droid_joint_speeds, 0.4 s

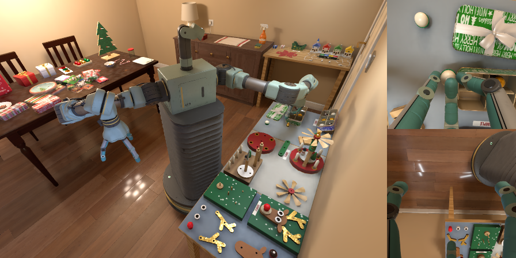R joints 137 83 -107 124 -125 144 77, 304 -418 284, 0 0 -100, 0 100 0, 142, tips 0 -82 147, 71 41 147, -71 41 147. L joints 91 18 100 97 50 97 11, 258 596 79, -16 -10 -98, -88 46 9, 20, tips 0 17 148, 18 -20 157, 10 5 127. Torso joints 298. Base. Camera 936 -360 849, -71 29 -64, 42 90 -6

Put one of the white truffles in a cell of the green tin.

[0.00, 0.00, 0.00, 0.00, 0.00, -0.01, 0.00, 0.00, 0.000, 0.000, 0.000, 0.000, 0.000, 0.000, 0.000, 0.000, 0.000, -0.12, 0.30, -0.02, -0.42, 0.00, 0.23, 0.45, 0.87, 0.000, 0.000, 0.000, 0.000, 0.000, 0.000, 0.000, 0.000, 0.000, 0.000, 0.000, 0.000, 0.000]
